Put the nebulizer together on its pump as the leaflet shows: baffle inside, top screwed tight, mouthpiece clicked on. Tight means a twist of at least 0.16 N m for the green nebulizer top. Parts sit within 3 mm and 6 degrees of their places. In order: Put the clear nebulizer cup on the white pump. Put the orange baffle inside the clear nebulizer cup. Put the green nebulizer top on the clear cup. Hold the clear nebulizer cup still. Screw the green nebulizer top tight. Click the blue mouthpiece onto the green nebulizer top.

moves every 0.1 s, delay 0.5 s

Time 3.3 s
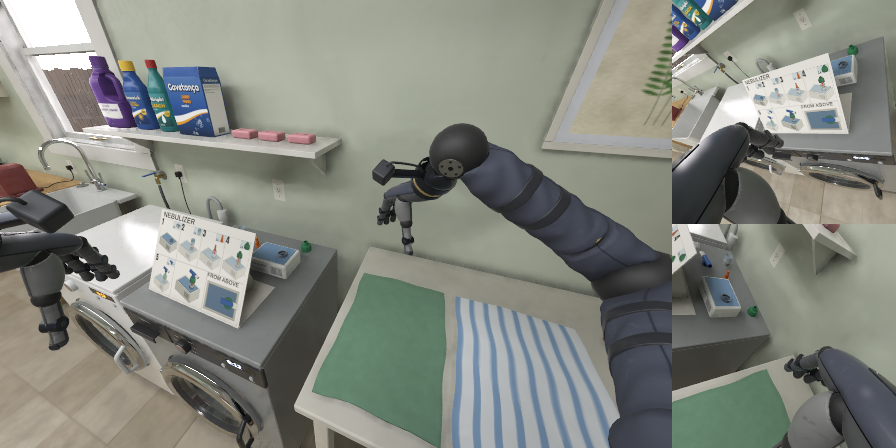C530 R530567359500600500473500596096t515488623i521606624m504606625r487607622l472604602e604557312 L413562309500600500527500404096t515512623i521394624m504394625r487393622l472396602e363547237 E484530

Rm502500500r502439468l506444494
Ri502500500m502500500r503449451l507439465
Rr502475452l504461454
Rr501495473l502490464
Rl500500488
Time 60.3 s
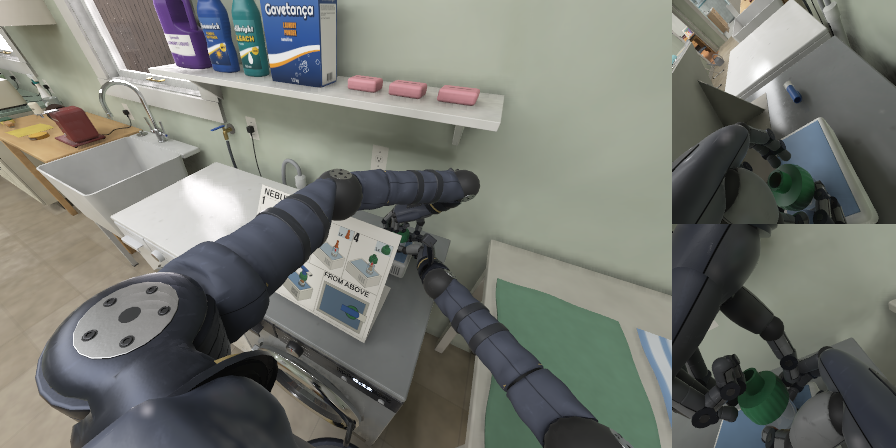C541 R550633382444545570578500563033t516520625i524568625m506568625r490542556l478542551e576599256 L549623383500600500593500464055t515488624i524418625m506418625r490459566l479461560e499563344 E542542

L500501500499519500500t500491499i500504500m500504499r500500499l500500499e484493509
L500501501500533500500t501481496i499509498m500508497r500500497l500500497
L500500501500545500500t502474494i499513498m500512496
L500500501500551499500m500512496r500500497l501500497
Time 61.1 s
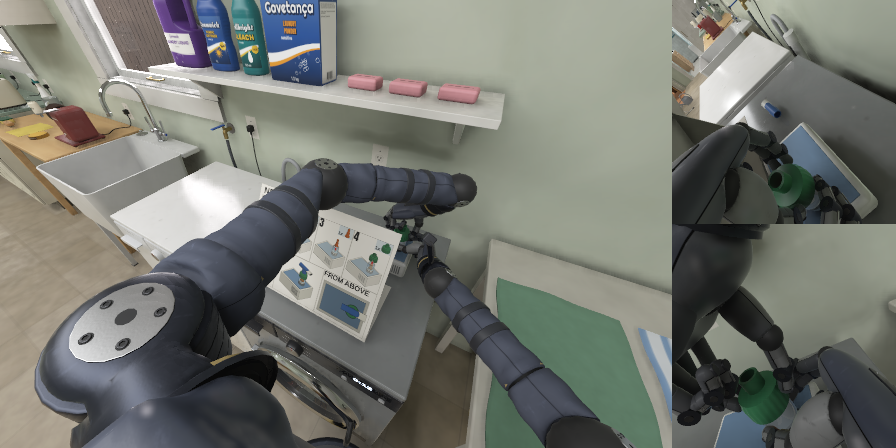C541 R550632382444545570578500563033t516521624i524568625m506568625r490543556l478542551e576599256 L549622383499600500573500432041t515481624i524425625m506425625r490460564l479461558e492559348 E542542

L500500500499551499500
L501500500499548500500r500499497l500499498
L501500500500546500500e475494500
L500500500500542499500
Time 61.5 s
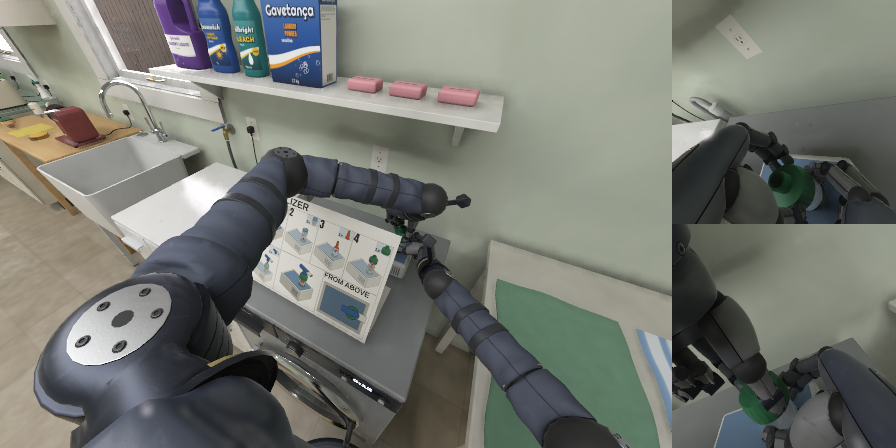C541 R550634382444545570578500563033t516521624i524568625m506569625r490543556l478542551e576599256 L549624383499600500505500400040t516481624i525426625m506426625r491460561l479460555e474557353 E542542

L500500501499536499500i498513497m500513496r499499499l500499499
L501500501499533499500
L501500501500532500500
L500500501500532500500t500478495i499511498m500511497r500499499
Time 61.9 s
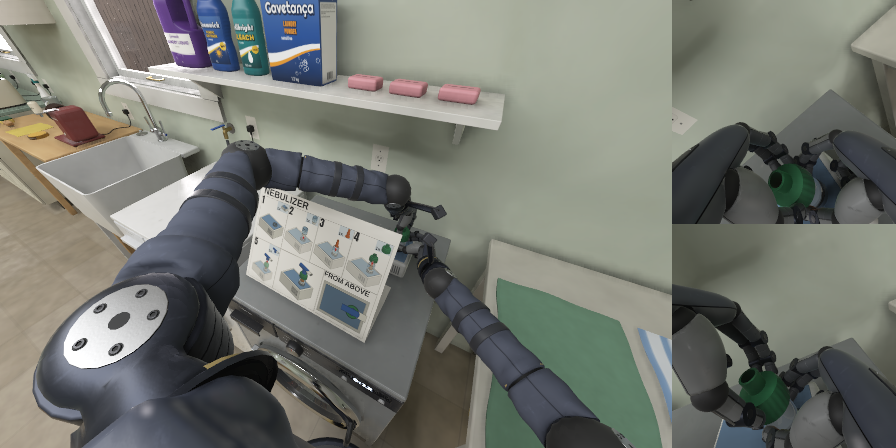C541 R550633381444545570578500563033t516521624i524568625m506568625r490543556l478542551e577599256 L549623382499600500437499423040t516481624i524426625m506426625r490459558l479460552e457554354 E542542

L501500500500533500500t499482496i499509498m500509497e506521499
L501500500500536499500t500480496i499511498m500510497r500499499e512531498
L500500501500542500500t500477495i498512498m500511497e526533497
L500500501500546500500t501474493i498513497m500512496
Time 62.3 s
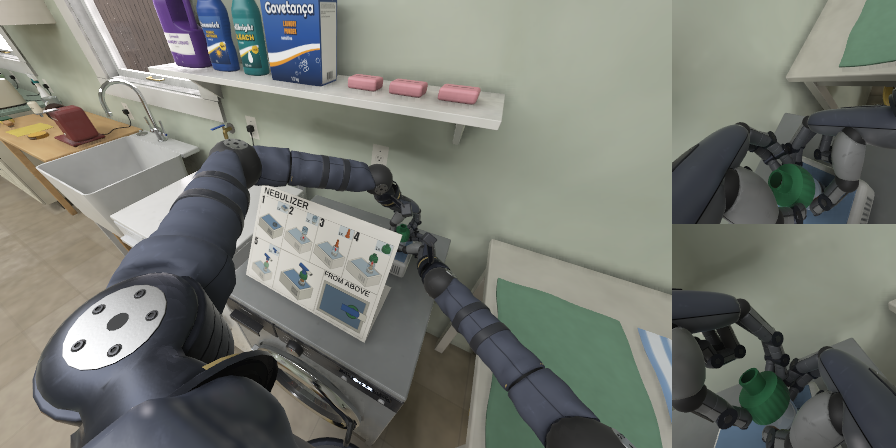C541 R550633381444545570578500563033t516521624i524568625m506568625r490543556l478542551e577599256 L549623383500600500406500466040t516481624i524426625m506426625r490458557l478459551e452553354 E542542

L500500500500546500500
L501500500500542500500
L501500500500532501500
L500500500500520501500
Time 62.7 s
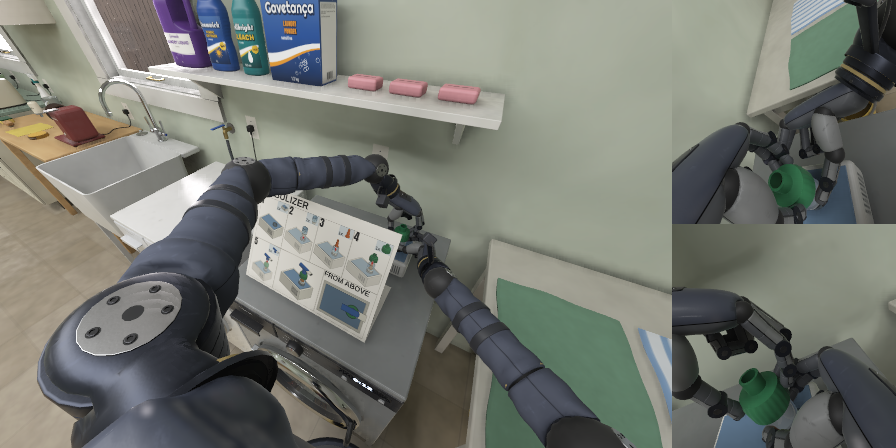C541 R550633382444545570578500563033t516521624i524568625m506568625r490543556l478542551e577599256 L549623383500600500401500516041t516481624i524426625m506426625r490457556l478459551e455562354 E542542

L500500500500510501500
hold
hold
Lt500480495i499510498m501510497
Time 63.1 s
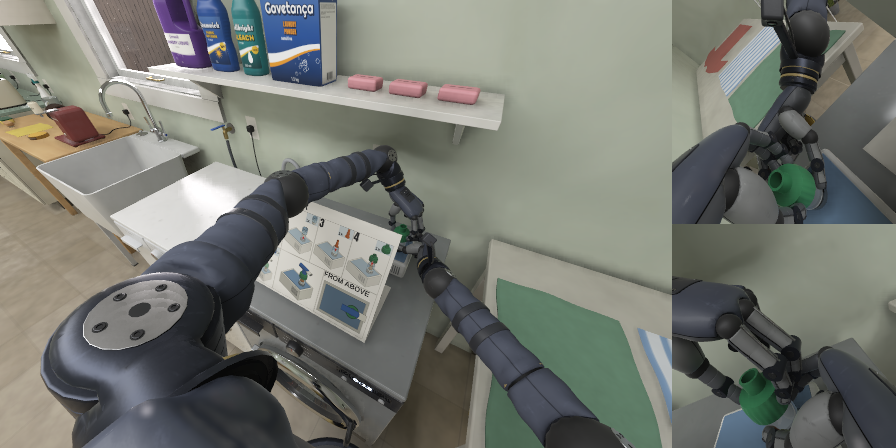C541 R550633382444545570578500563033t516521624i524568625m506568625r490543556l478542551e576599256 L549623383501600500430501571040t516481624i524426625m506426625r490457556l478459551e473568352 E542542

Lt500491499i499505500m500504499
L500499500500499500500t500501500i500499500m500499500
L500499500500497500500t500501500i500498500m500498500
L500498501500490500500t500502500i500497500m500497500
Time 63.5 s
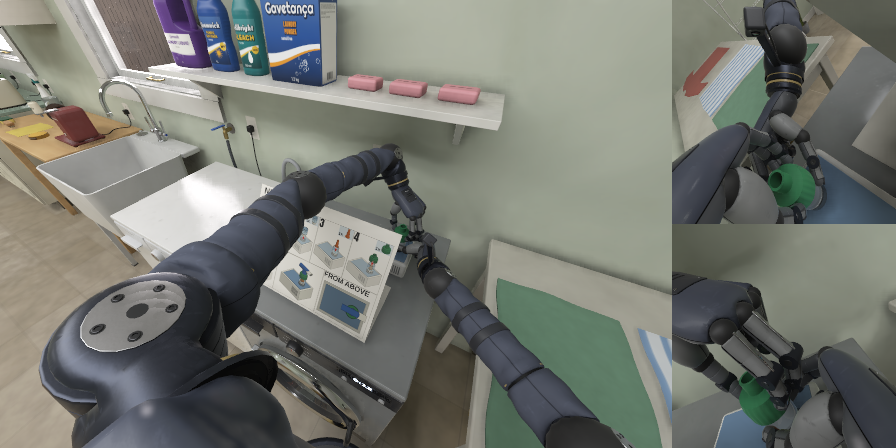C541 R550633382444545570578500563033t516521624i524568625m506569625r490543556l478542551e576599256 L549623383500600500439500580040t516481624i524426625m506426625r490457556l478459551e483567350 E542542

L500496501500480500500t500503500i500496500m500496500
L499497501500465500500t500507500i500493500m500493500r500502502l500501502e450500508
L499499501500454500500i500495500r500502506l500502505
L498501500500453500500t499503500r500500505l500501504
L500501500500457499500r500501503e462490501
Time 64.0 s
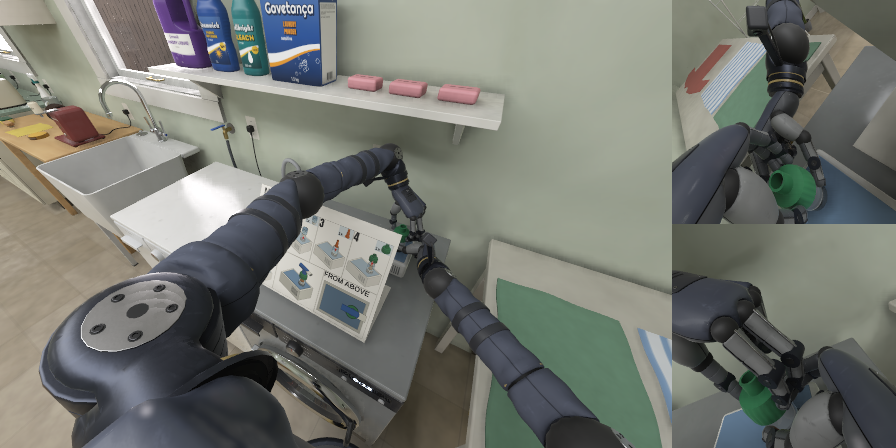C541 R550633382444545570578500563033t516521624i524568625m506569625r490543556l478542551e576599256 L549623382500600500437500577045t516484624i524424625m506424625r490457556l478459551e481567350 E542542

Rt499528492 L501501500500460499500r500500502l501500502
L500500500500462499500t500499500r500500502
L500500500500463500500r500500502
L500500500500463500500r500500502l500500502
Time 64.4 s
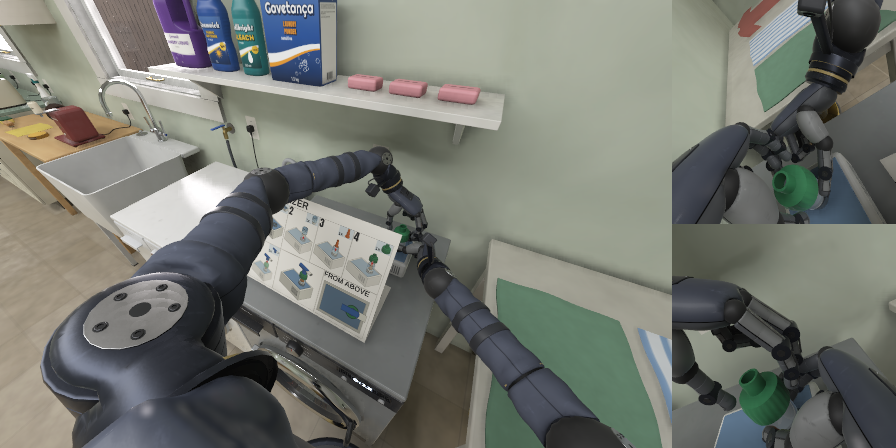C541 R550633382444545570578500563033t516521624i524568625m506569625r490543556l478542551e577599256 L549622383499600500406499533057t516490624i524418625m506418625r490459560l478460554e464567353 E542542

L501500500500462500500r500500502
L501500501500461500500r500500502l500500502
L501500501500458500500
L500501501500452500500r500501501
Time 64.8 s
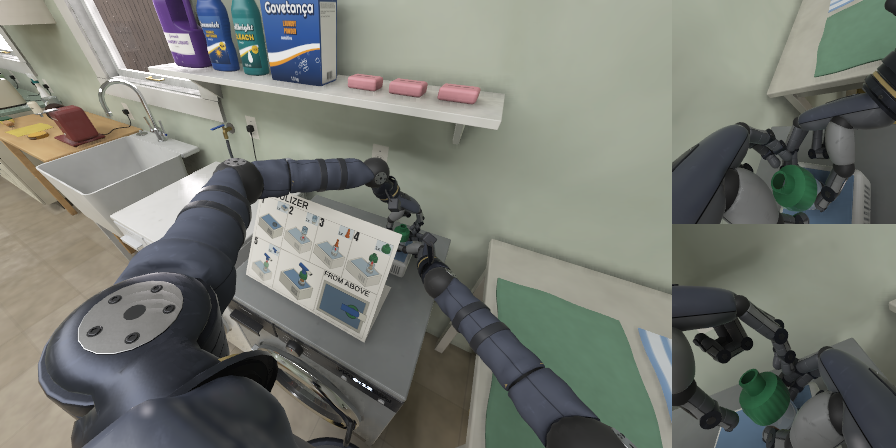C541 R550632382444545570578500563033t515521624i524568625m506569625r490543556l478542551e577599256 L549622383500600500403500476057t515490624i524418625m506417625r490459563l479460557e451562353 E542542

L501501501500447500500
L501501501500445501500
L500501500500445501500
L500502500500445501500e551505492
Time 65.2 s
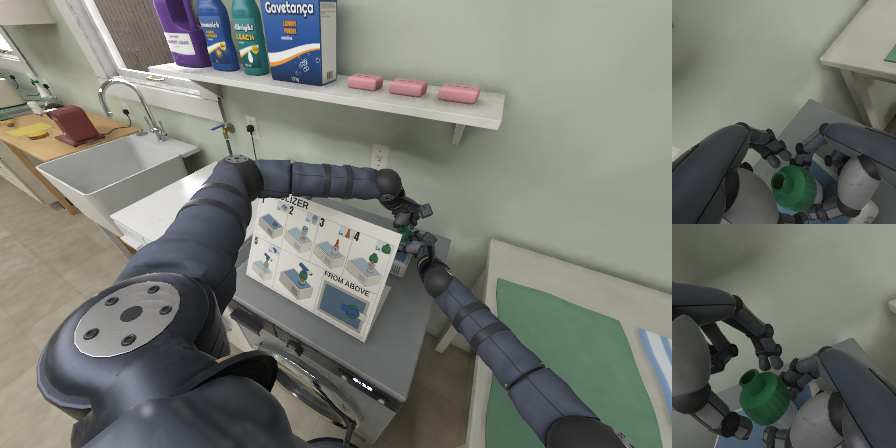C541 R550632382444545570578500563033t515521624i524568625m506569625r490543556l478542551e577599256 L549622383500600500431500428057t515490624i524418625m506417625r490459565l478460559e452561354 E542542

L500503500499450501500
L500502500499459501500
L499504499499470501500
L499503499500480501500
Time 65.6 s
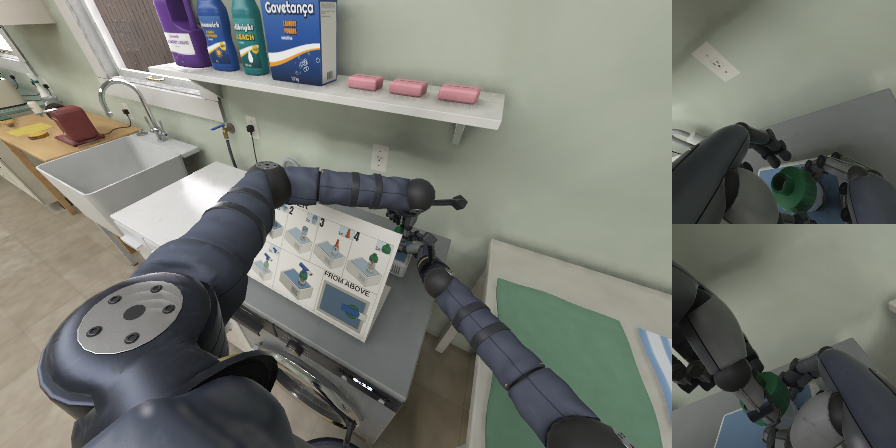C541 R550632382444545570578500563033t515521624i524568625m506569625r490543556l478542551e577599256 L549622383501600500501500400057t515490624i524418625m506417625r490460566l478460559e465564354 E542542

L500502500500488501500
hold
hold
hold
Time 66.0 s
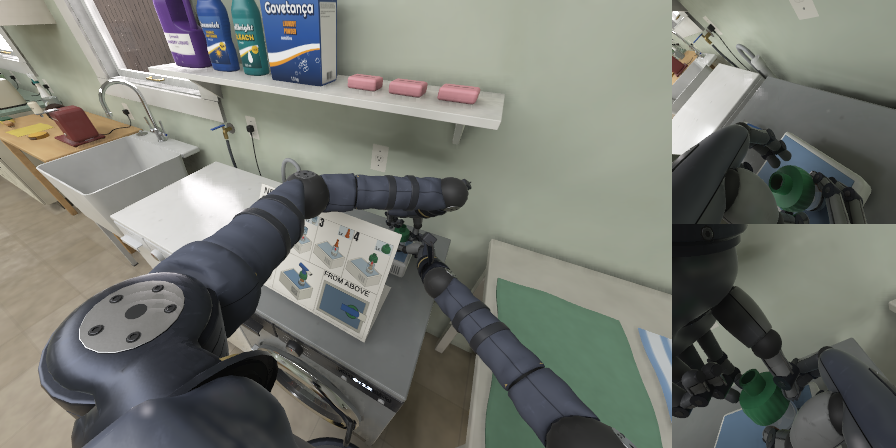C541 R550633382444545570578500563033t515521624i524568625m506569625r490543556l478542551e576599256 L549622383501600500563500422057t515490624i524418625m506417625r490460566l478460559e484567350 E542542

Lt500495500i500505500m500505500
hold
Lt500495500i500505500m500505500
L500500500500501500500t500496500i500505500m500505500
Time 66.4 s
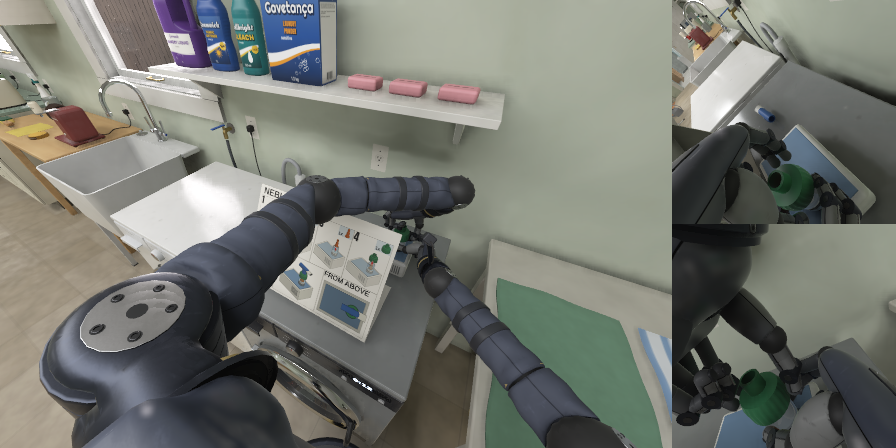C541 R550633382444545570578500563033t515521624i524568625m506569625r490543556l478542551e577599256 L549623383500600500574500432057t515490624i524418625m506417625r490460566l478460559e490568347 E542542

Lt500496500i500505500m501505500
L500500501500502500500t500496500i500502500m501505500
L500500501500509500500t500499500m500501500
L500500500500519500500t500490498i499505499m500504498r500500499l501500499
L500501501500533500500t501480496i499510498m499509497r500500497l500500497e470494510
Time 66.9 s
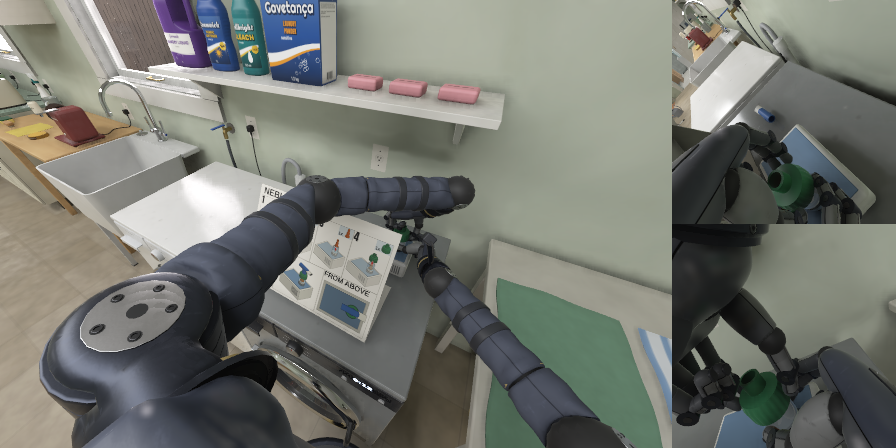C541 R550633382444545570578500563033t515521624i524568625m506569625r490543556l478542551e577599256 L549623383500600500573500432047t515485624i524423625m506422625r490460566l478460559e490568347 E542542

L500501501499545500500t502474494i498514497m500512496l501500497
L500500501499551500500r500500497
L500500501500552499500t502474494i499514498m500513497r500500497l501499498e452492508
L500500500500551499500l500500498
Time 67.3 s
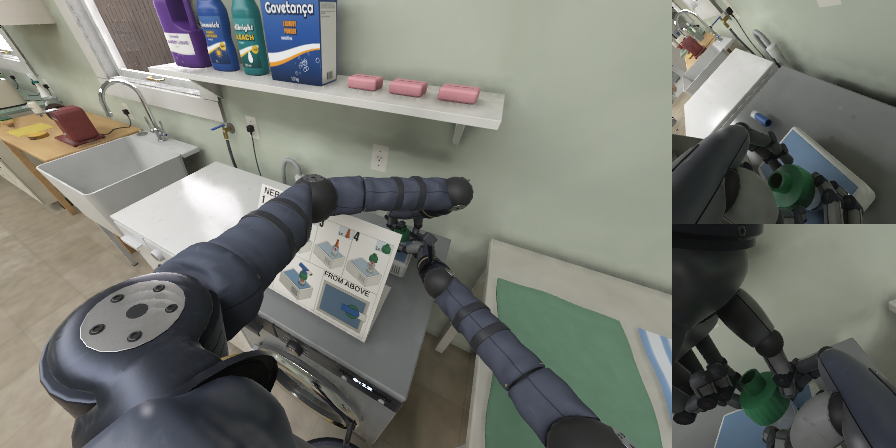C541 R550633382444545570578500563033t515521624i524568625m506569625r490543556l478542551e577599256 L549623383500600500566500425044t515483625i524424626m506425626r490460566l478460559e488568348 E542542

L500500500500551499500i499513497r500500497l500500498
L500500500499552500500m500512496r500499497l500500498e464493500
L500500500499550500500e474488500
Rt501528492i498484495m500486495 L500500501500540499500i498514497r500499498l500499498
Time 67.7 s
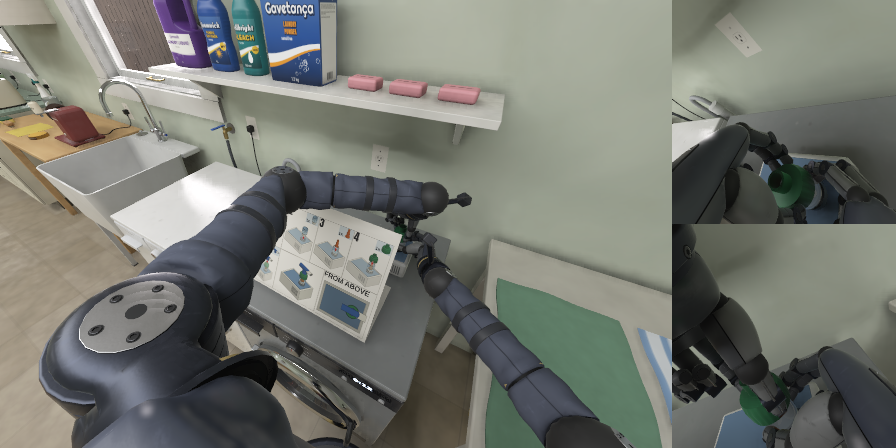C541 R550633382444545570578500563033t515521624i524568625m506569625r490543556l478542551e577599256 L549623383499600500506500400041t515481624i524426625m506426625r490460562l479460556e473566352 E542542

L500500501500529498500
L500500501499524499500r500499498
L501500501499523500500
L501500501500524500500t501474493l500499499
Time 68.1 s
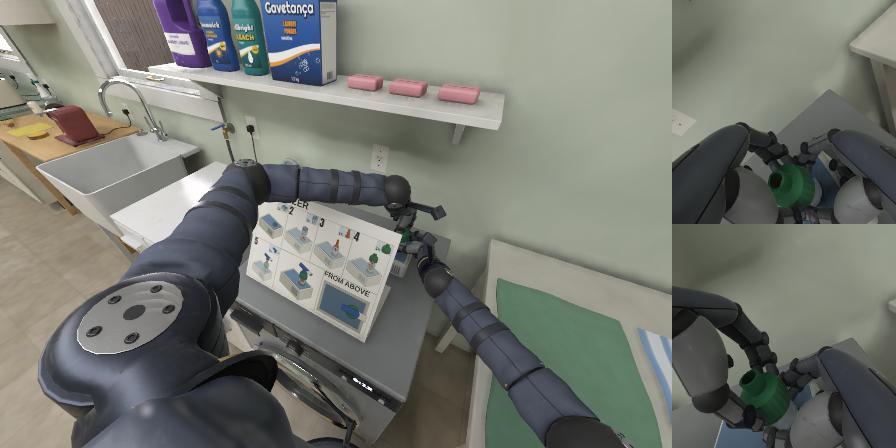C541 R550633381444545570578500563033t515521624i524568625m506569625r490543556l478542551e577599256 L549623382499600500435499424040t515481624i524426625m506426625r490460559l479460553e455563354 E542542

L500500500500524499500r499499499
L500500500500524499500
L500500501500524500500e509503500
L501500500500524500500
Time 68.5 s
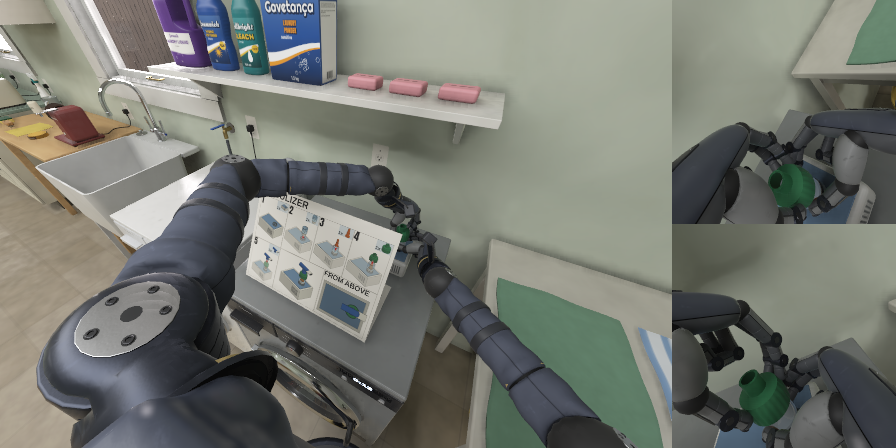C541 R550632381444545570578500563033t516520624i524568625m507568625r490543556l478542551e577599256 L549623383500600500409500459040t516481624i524426625m506426625r490459557l478459552e450560353 E542542

L501500500500524500500
L500500500500524500500
L500500500500523500500t496474493r500499500
Rt499530491m499488496 L500500499500518500500
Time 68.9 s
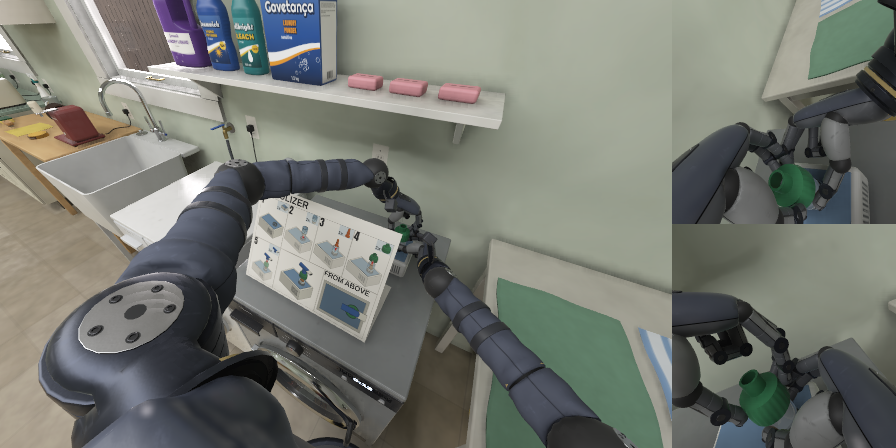C541 R550632381444545570578500562033t516520624i524568625m507568625r490543556l478542551e577599256 L549623383500600500400500492040t517481624i524426625m506427625r490458556l478458551e452563353 E542542

L500500499500512500500
L500500500500509500500t494474493m501510497
L500500500500509500500
L500500500500509500500t493474493
